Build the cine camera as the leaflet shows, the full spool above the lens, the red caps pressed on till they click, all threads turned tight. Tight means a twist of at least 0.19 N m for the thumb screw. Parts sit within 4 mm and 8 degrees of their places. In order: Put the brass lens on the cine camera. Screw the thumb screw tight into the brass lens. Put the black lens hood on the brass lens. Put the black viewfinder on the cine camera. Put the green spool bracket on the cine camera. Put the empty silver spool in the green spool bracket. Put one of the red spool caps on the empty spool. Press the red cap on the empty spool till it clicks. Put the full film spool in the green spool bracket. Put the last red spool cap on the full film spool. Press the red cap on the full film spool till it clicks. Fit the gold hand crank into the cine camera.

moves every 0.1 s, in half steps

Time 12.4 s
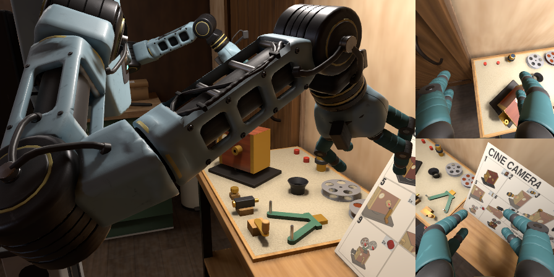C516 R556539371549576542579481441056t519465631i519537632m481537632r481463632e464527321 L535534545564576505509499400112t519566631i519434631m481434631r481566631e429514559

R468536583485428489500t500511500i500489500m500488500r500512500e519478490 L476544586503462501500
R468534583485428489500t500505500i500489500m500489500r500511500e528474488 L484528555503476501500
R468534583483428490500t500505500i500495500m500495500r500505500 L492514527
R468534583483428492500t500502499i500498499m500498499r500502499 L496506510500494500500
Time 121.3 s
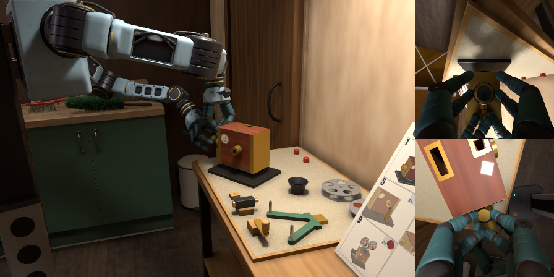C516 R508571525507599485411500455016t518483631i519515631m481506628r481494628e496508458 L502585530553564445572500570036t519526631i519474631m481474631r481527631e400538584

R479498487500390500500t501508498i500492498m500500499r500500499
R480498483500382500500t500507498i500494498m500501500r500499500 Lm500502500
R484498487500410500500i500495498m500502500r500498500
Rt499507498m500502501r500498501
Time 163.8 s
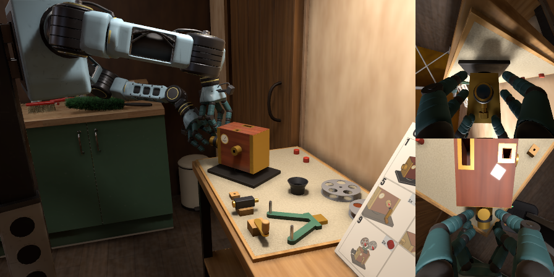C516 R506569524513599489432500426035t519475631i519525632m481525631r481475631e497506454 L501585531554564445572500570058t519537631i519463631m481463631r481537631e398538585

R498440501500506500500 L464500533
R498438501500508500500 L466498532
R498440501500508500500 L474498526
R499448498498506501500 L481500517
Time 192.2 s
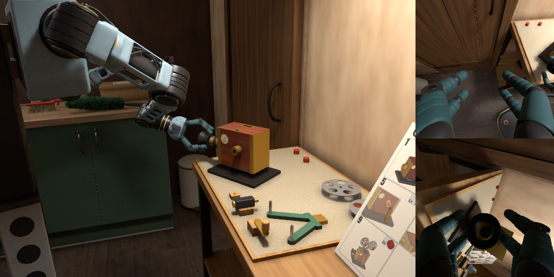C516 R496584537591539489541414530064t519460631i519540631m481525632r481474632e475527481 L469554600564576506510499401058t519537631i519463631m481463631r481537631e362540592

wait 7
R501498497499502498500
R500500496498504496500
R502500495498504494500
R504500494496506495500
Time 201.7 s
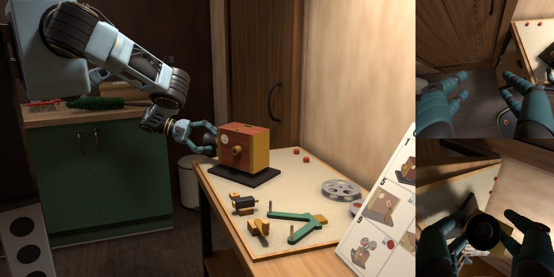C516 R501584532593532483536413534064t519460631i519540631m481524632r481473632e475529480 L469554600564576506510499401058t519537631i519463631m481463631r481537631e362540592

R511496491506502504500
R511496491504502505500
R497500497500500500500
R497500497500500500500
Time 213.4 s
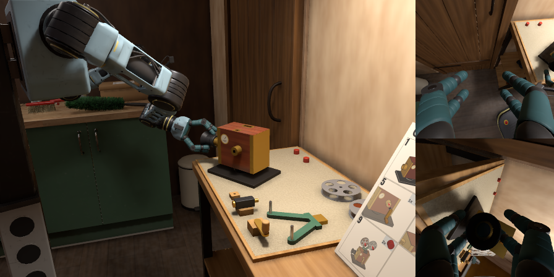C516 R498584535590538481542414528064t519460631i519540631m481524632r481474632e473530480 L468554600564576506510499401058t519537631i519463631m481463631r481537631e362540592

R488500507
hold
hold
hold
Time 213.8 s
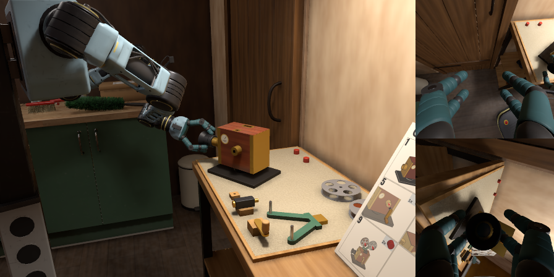C516 R497584536590538481543414528064t519460631i519540631m481524632r481474632e472531481 L468554600564576506510499401058t519537631i519463631m481463631r481537631e362540592

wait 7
R500498496499500498500
R500500496498500496500
R500500494496500495500
R500500494495500493500
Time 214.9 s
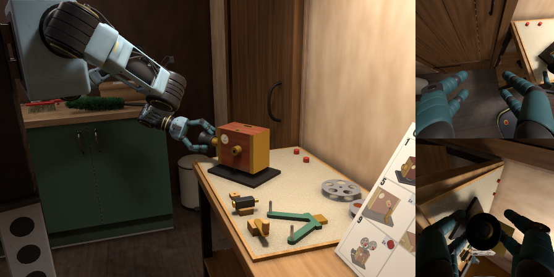C516 R497584536591537480541413528064t519460631i519540631m481524632r481474632e471531482 L469554600564576506510499401058t519537631i519463631m481463631r481537631e362540592

R499500492492500492500
R501500491
R502500490496500495500
R506500489497500497500
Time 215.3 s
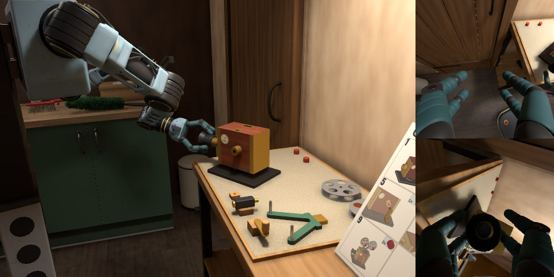C516 R497584535592533479539413531064t519460631i519540631m481524632r481474632e471531482 L468554600564576506510499401058t519537631i519463631m481463631r481537631e362540592

R509500485
R513500484
R499500498
hold
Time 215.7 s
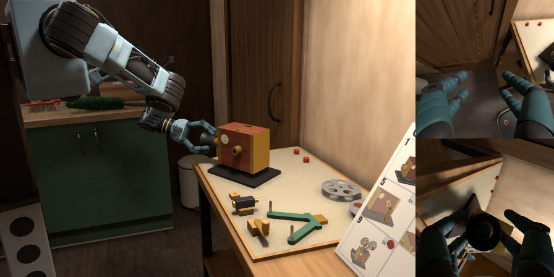C516 R498584534592532479538413532064t519460631i519540631m481525632r481474632e471531481 L469554600564576506510499401058t519537631i519463631m481463631r481537631e362540592

hold
hold
hold
hold
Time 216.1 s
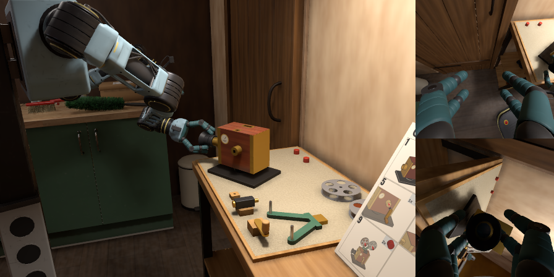C516 R497584535592532479538413532064t519460631i519540631m481525632r481474632e470531482 L468554600564576506510499401058t519537631i519463631m481463631r481537631e362540592

hold
R497500497
R496500500
R493500503
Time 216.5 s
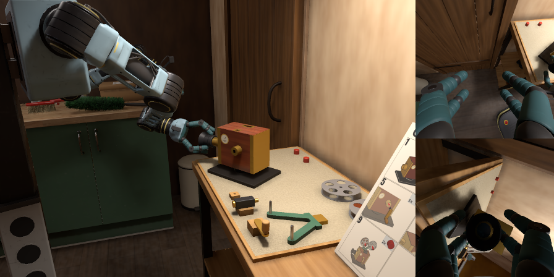C516 R497584535592532479538413532064t519460631i519540631m481525632r481474632e470531482 L469554600564576506510499401058t519537631i519463631m481463631r481537631e362540592

R489498505
R489498505
R493498503
R496500502
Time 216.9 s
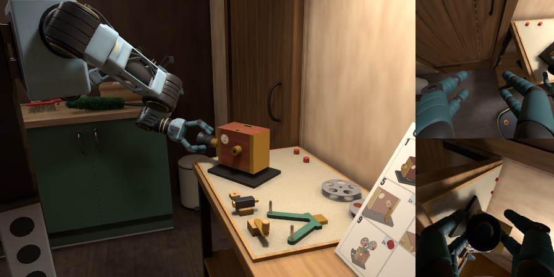C516 R496584536592532479538413532064t519460631i519540631m481525632r481474632e469532483 L468554600564576506510499401058t519537631i519463631m481463631r481537631e362540592

hold
hold
hold
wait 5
R501496497498504496500
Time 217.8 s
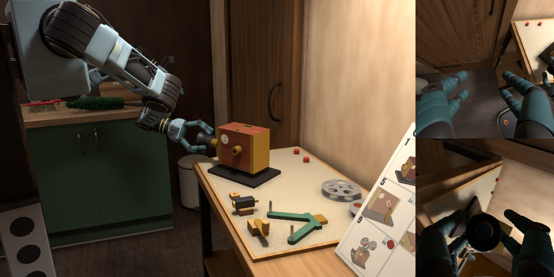C516 R496584536592532479538413532064t519460631i519540631m481525632r481474632e468532484 L469554600564576506510499401058t519537631i519463631m481463631r481537631e362540592

R506496498495508493500
R506496500492512491500
R509494501492514491500
hold
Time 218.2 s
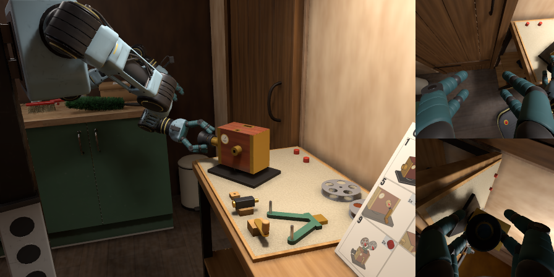C516 R497584537592527472536413533064t519460631i519540631m481525632r481474632e465532487 L469554600564576506510499401058t519537631i519463631m481463631r481537631e362540592

hold
hold
hold
hold
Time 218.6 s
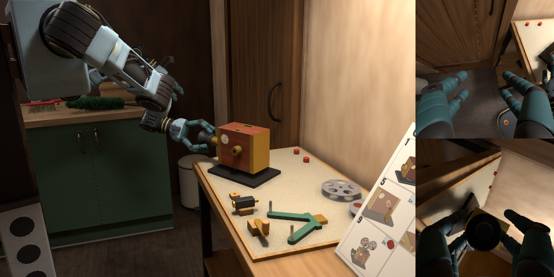C516 R497583537592526471536413533064t519460631i519540631m481525632r481474632e463532488 L469554600564576506510499401058t519537631i519463631m481463631r481537631e362540592

hold
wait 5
R500500496499500498500
hold
R500500496
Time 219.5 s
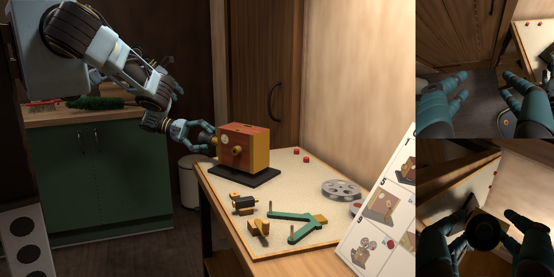C516 R497584536592526470535413533064t519460631i519540631m481525632r481474632e463532488 L469554600564576506510499401058t519537631i519463631m481463631r481537631e362540592

R500500496
R502500495
hold
R503498492
hold
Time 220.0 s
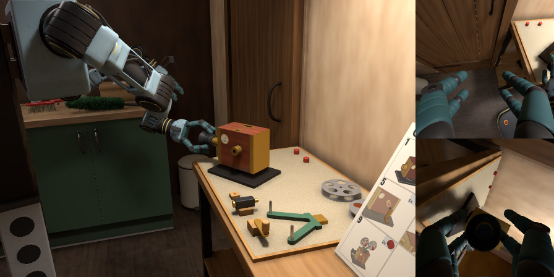C516 R498584536592525470535412533064t519460631i519540631m481525632r481474632e463532487 L469554600564576506510499401058t519537631i519463631m481463631r481537631e362540592

R503498492
hold
R504498494
R504498494
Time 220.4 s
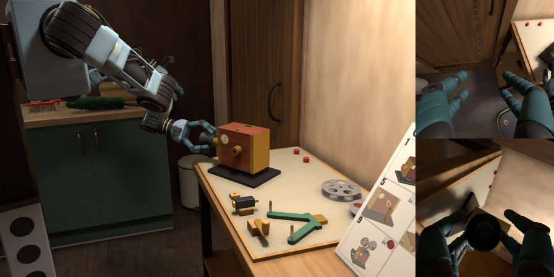C516 R498584535592525471535412533064t519460631i519540631m481525632r481474632e464532487 L469554600564576506510499401058t519537631i519463631m481463631r481537631e362540592

R503498492
R505498491
R504498490
R506498489
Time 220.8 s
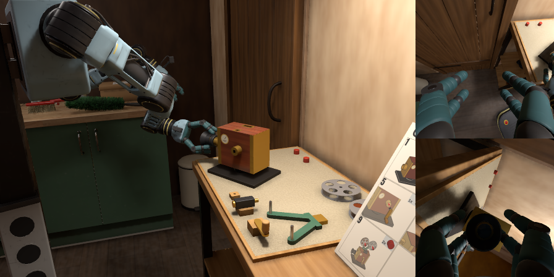C516 R499584535592526471535412533064t519460631i519540631m481525632r481474632e465532486 L469554600564576506510499401058t519537631i519463631m481463631r481537631e362540592

R508498488
R508496488501500502500
R508496488
R506496489504498505500
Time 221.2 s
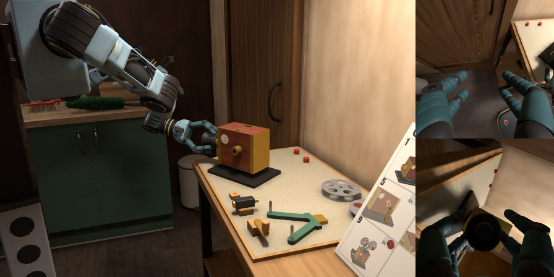C516 R500584533592526471536413533064t519460631i519540631m481525632r481474632e467532484 L469554600564576506510499401058t519537631i519463631m481463631r481537631e362540592

R508496488504496505500
R506496489507496506500
R506498489
R504498490504498505500
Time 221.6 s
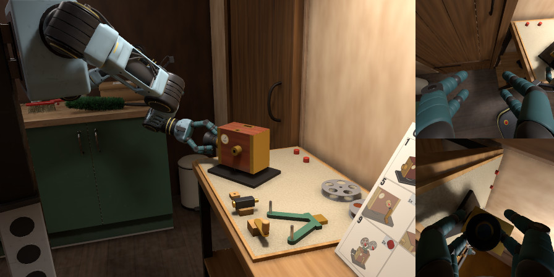C516 R502583532592530473537413531064t519460631i519540631m481525632r481474632e471532481 L469554600564576506510499401058t519537631i519463631m481463631r481537631e362540592

R503498492
hold
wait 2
Rm500490498r500511498
Rm500497499r500504499
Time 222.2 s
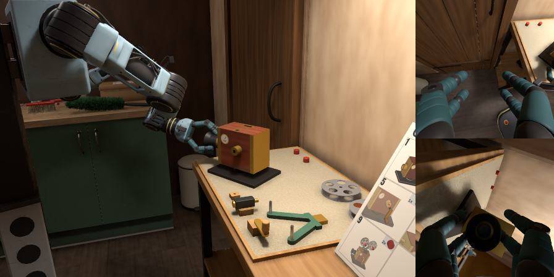C516 R502583531591531474539413531064t519460631i519540631m481525632r481474632e472531480 L469554600564576506510499401058t519537631i519463631m481463631r481537631e362540592

Rt500499500i500501500m500501500r500499500
Rt500496500i500504500m500503500r500497500
Rt500494500i500506500m500505500r500495500
Rt500489500i500511500m500524499r500476498
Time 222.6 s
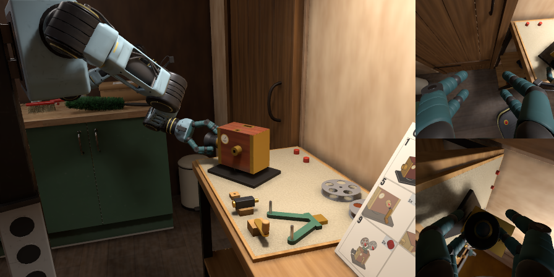C516 R502583531591531474538413531072t519456631i519544631m481528632r481470632e472531480 L469554600564576506510499401058t519537631i519463631m481463631r481537631e362540592

Rt500495500i500506500m500521499
Rt500499500i500502500m500516499r500484499
Rr500495499
Rr500501500
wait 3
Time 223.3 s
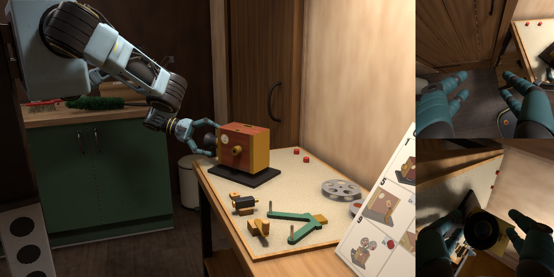C516 R502583531591531474538413531079t519453631i519548631m481547631r481453631e472531480 L469554600564576506510499401058t519537631i519463631m481463631r481537631e362540592

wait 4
R494498500503498501500
R485498506503496501500
R474494515504492505500
R463492525505490507500
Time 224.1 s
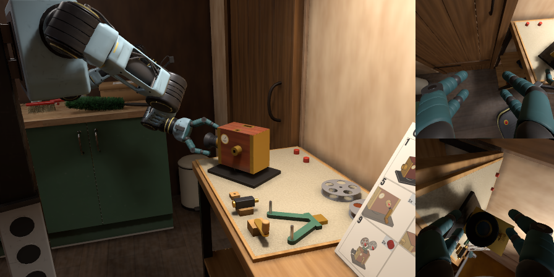C516 R500583532592532476539413531079t519453631i519548631m481547631r481453631e472531481 L469554600564576506510499401058t519537631i519463631m481463631r481537631e362540592

R454490530506490508500e492492517
R452490531508490508500
R459490526505490507500
R470492517504492505500
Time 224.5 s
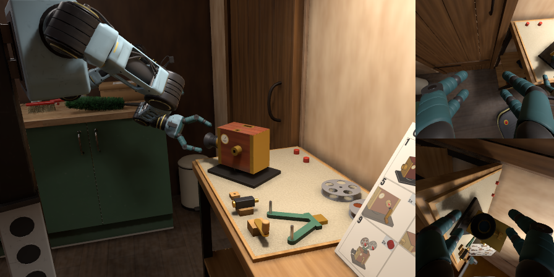C516 R493582538591537483541414530079t519453631i519548631m481547631r481453631e470531483 L468554600564576506510499401058t519537631i519463631m481463631r481537631e362540592

R482494510
hold
hold
hold
hold
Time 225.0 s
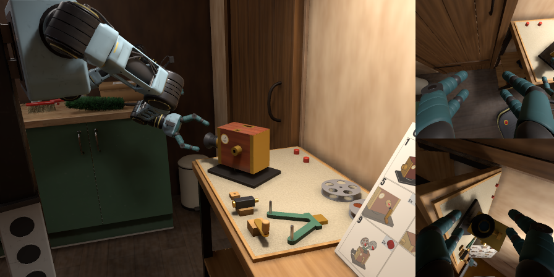C516 R491581539591538485541414530079t519453631i519548631m481547631r481453631e470530483 L469554600564576506510499401058t519537631i519463631m481463631r481537631e362540592

R503492497502502504500
R506484500503504512500
R512474502507508521500
R517466504509510531500
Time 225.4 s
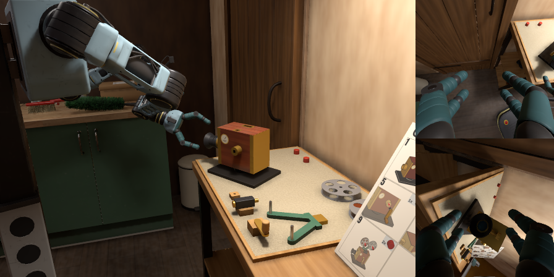C516 R492579540588545483548417528079t519453631i519548631m481547631r481453631e472529483 L468554600564576506510499401058t519537631i519463631m481463631r481537631e362540592

R519460503512512538500
R519460503514514544500
R516464502516516548500
R513470499518516547500
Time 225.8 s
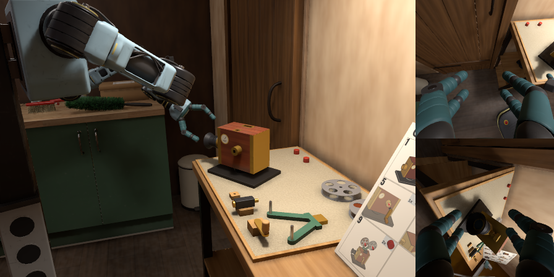C516 R495574540573566481569429517079t519453631i519548631m481547631r481453631e477527479 L469554600564576506510499401058t519537631i519463631m481463631r481537631e362540592

R511472500522516547500
R512472497523518544500e525492472
R516470496525518544500e525492468
R517468495529518542500
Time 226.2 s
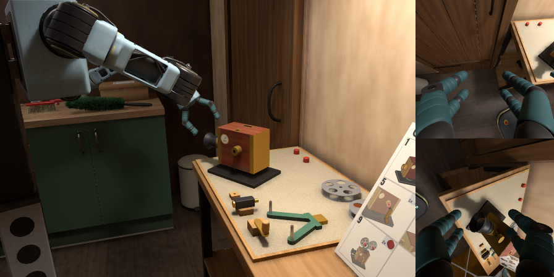C516 R496570541555582483584445504079t519453631i519548631m481547631r481453631e481526474 L468554600564576506510499401058t519537631i519463631m481463631r481537631e362540592

R523464492530520540500
R528460490533520538500
R538456486534522534500
R543452484537522532500
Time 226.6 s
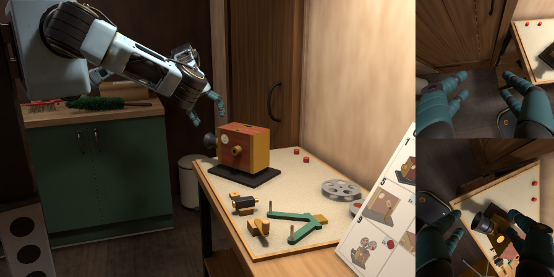C516 R501564540532595496593468484079t519453631i519548631m481547631r481453631e485526468 L469554600564576506510499401058t519537631i519463631m481463631r481537631e362540592

R551448476540522527500
R557444470542524523500
R563440458545524518500
R567436448545524514500e516500411
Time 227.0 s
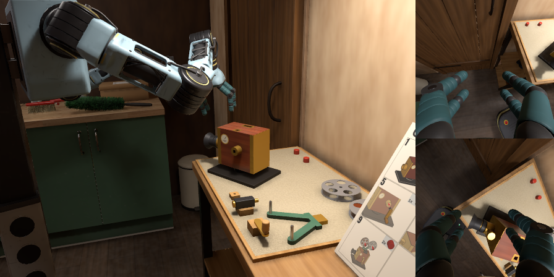C516 R509555536519597515593487467079t519453631i519548631m481547631r481453631e488526457 L469554600564576506510499401058t519537631i519463631m481463631r481537631e362540592

R570432435546524507500
R572430424546524502500
R567432411548524495500
R557436398545522489500
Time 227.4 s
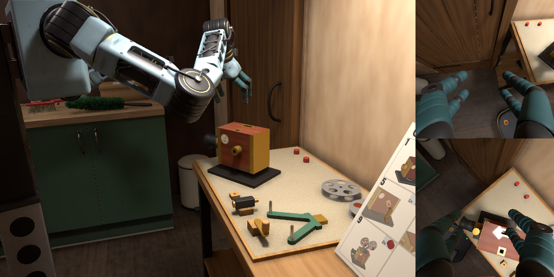C516 R521544525522590537588498453079t519453631i519548631m481547631r481453631e489527440 L469554600564576506510499401058t519537631i519463631m481463631r481537631e362540592

R541450391541520485500
R524466392535516481500
R508484410527512482500
R498494434518508486500
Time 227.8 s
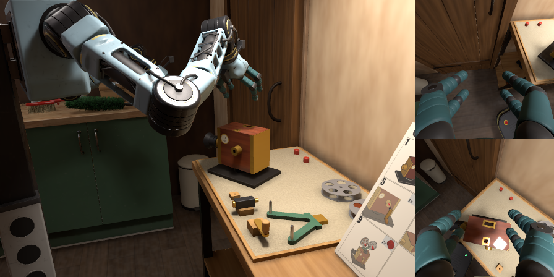C516 R526538509534579552583501445079t519453631i519548631m481547631r481453631e482527418 L469554600564576506510499401058t519537631i519463631m481463631r481537631e362540592

R494500461509504492500
hold
hold
R499500498
